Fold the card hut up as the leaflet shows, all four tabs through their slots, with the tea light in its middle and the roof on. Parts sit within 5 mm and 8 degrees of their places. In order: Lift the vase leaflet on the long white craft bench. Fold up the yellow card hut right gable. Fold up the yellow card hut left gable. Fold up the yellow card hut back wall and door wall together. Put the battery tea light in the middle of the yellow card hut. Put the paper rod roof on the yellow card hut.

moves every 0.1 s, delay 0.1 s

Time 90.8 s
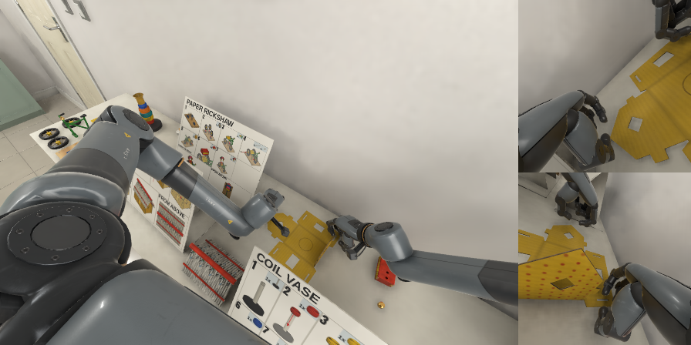C548 R564673333497600498466501594010t517528608i526564609m506544575r487540567e611564258 L508671356485598514452505412009t518472608i526436609m506456575r487460566e433567333 E529549

R497506504501495500500 L495516502
R497509502 L499513500500500501500
R498506501
L500503499
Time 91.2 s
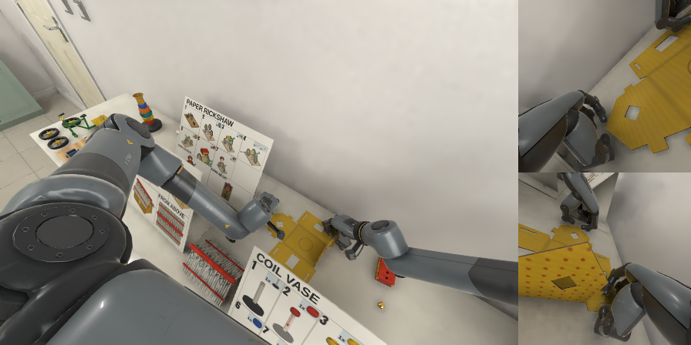C548 R562676335497600498462500593010t518528607i525564608m506544575r487540567e609568259 L506675356484598514453505412009t517471607i526436609m506456575r487460566e434570332 E529549

Rt500501500 L500503500500500500500
hold
R500503500 L500502499
R500504500i500501501 L504502496
R500505500 L507501493i500500501
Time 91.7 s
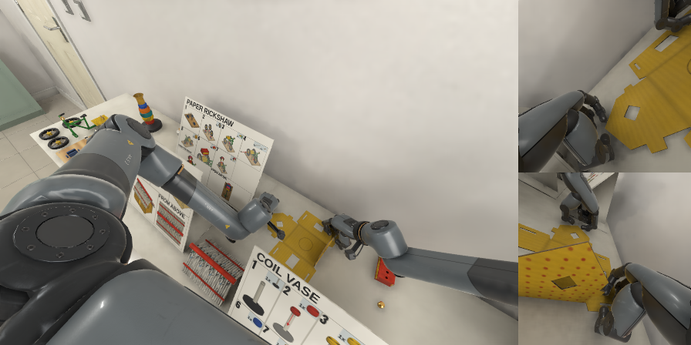C548 R562676335497600498462500593009t518529607i525563608m506544575r487540567e609568258 L507675356485598514453505412008t517471607i526436608m506456575r487460566e434571332 E529549

R500506499t499500501 L506499494
Ri500502502 L504496497
L504493498
L504489498
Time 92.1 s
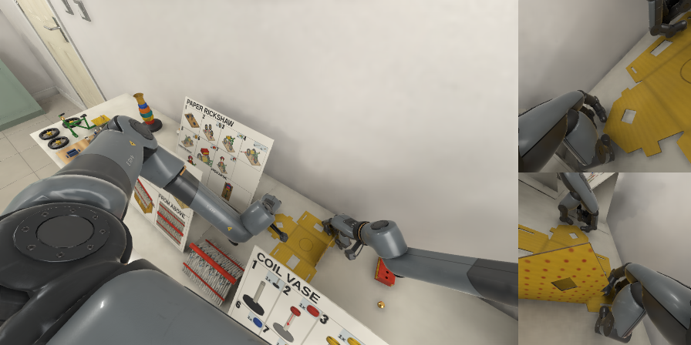C548 R562676335496600499462500593008t517529607i525563608m506544575r487540567e609568258 L508674354484598514453505412010t517472608i526435610m506456575r487460566e434571332 E529549

Rt500500502 L505486497e500490503
Ri500503503 L507485497
Ri500504503 L508485496t501498499i500501499
Rt500500502 L509484494t502498499
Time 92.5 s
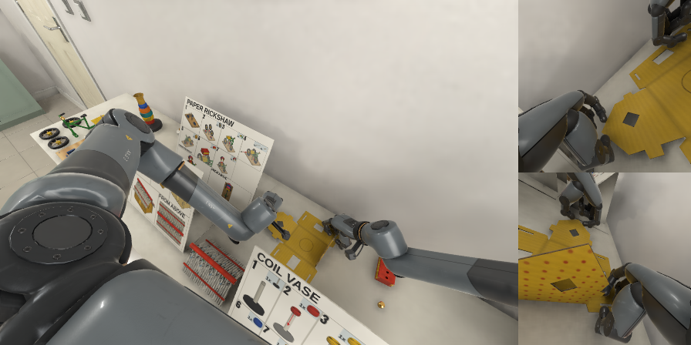C548 R563676335496600499462500593008t517529607i525563608m506544575r487540567e609568258 L509669353484598514453505412010t516473608i526435610m506456575r487460566e434567333 E529549

L511483492
L511485492
Ri500505502 L501494502i500502499
Rt500499502 L489507512t503497500e494495499
